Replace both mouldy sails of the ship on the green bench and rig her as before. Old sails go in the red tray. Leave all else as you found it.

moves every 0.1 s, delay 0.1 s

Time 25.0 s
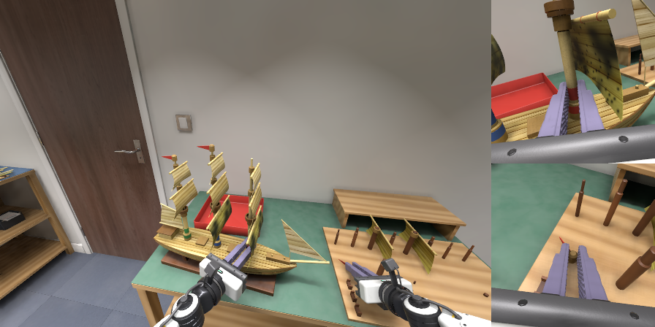C524 R590645365499552585600498502014e624565257 L503618368556509582583500444015e417605255

R500500500
hold
R500500500500500500522
hold
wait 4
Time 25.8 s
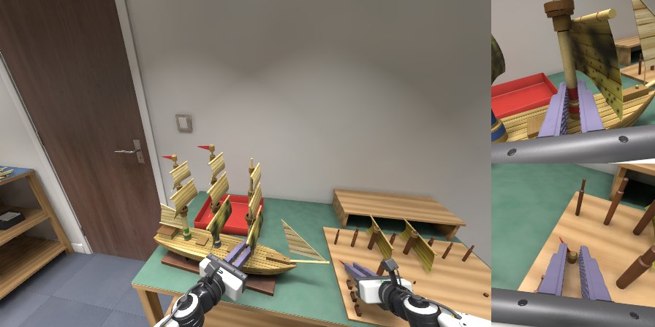C524 R590645365499553585600498502036e624565257 L503618368556509582583500444015e417605255

R500498499
R500490491
R500480482
R497472478
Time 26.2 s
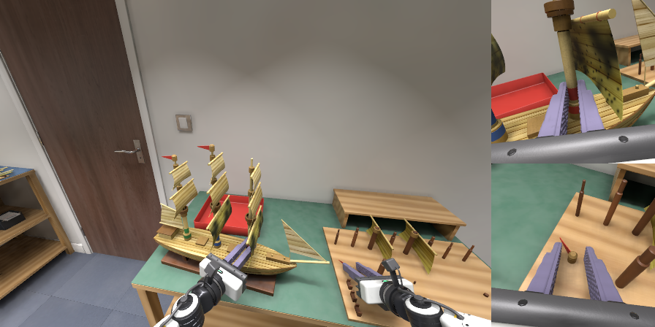C524 R590643363499553585600498502036e625563256 L503618368556509582583500444015e417605255

R492466479
R484460485500501500500
R477456493501502500500
R472456499501503500500
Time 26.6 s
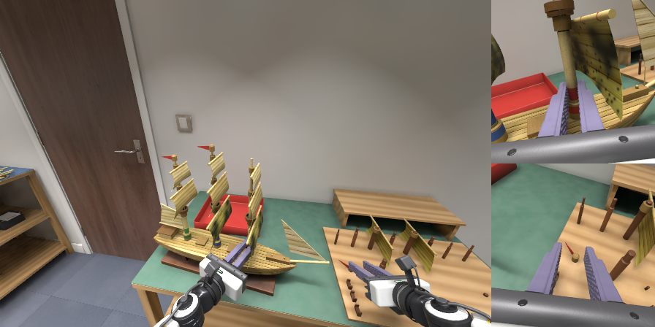C523 R584625354500552585600498501036e630551250 L502618368556509582583500444015e417605255

R470457502500503500500
R468458503500503500500
R468458503500504501500
R468458503500504501500
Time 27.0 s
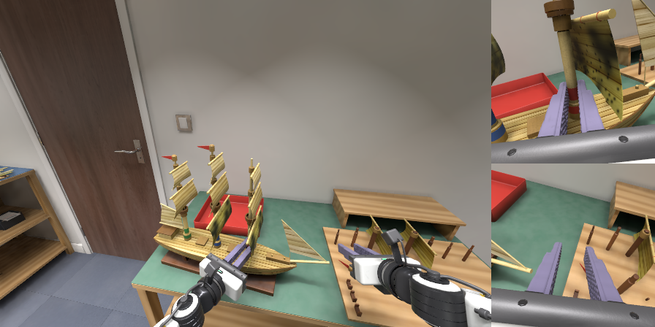C524 R573609355504552585600498497036e628553254 L503618368556509582583500444015e417605255

R468458503501504500500
R468459502501505500500e478515538
R468459501501505500500
R469458500501505500500
